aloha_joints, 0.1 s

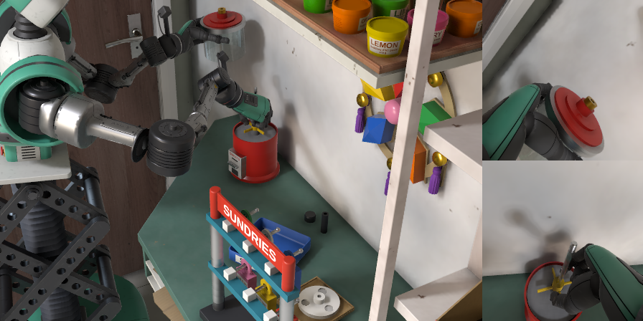R joints 84 40 -88 105 43 -63 100, 570 -44 163, 12 40 -91, 96 -30 0, 19, tips 15 23 125, 15 71 125, 6 44 74, -10 40 66, -21 39 59. L joints 37 16 -44 126 -48 -100 136, 527 133 356, 99 -10 -11, -10 -100 0, 96, tips 14 14 122, 20 -111 120, 3 -110 124, -13 -109 121, -29 -103 103. Torso joints 279. Base. Camera 72 -1568 1147, 24 79 -57, 96 -29 0
[0.639, 0.285, -0.767, 2.196, -0.832, -1.749, 2.372, 1.00, 0.014, 0.014, 0.122, 0.020, -0.111, 0.120, 0.003, -0.110, 0.124, -0.013, -0.109, 0.121, -0.029, -0.103, 0.103, 1.467, 0.701, -1.531, 1.826, 0.747, -1.106, 1.748, 0.20, 0.015, 0.023, 0.125, 0.015, 0.071, 0.125, 0.006, 0.044, 0.074, -0.010, 0.040, 0.066, -0.021, 0.039, 0.059, 0.279, 0.000, 0.000, 0.000]

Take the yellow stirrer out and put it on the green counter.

[0.639, 0.285, -0.767, 2.198, -0.833, -1.750, 2.370, 0.99, 0.012, -0.011, 0.126, 0.020, -0.107, 0.122, 0.005, -0.094, 0.126, -0.011, -0.100, 0.123, -0.028, -0.099, 0.105, 1.462, 0.702, -1.531, 1.827, 0.739, -1.102, 1.753, 0.20, 0.015, 0.023, 0.125, 0.015, 0.070, 0.125, 0.006, 0.044, 0.074, -0.010, 0.040, 0.066, -0.021, 0.039, 0.059, 0.279, 0.000, 0.000, 0.000]
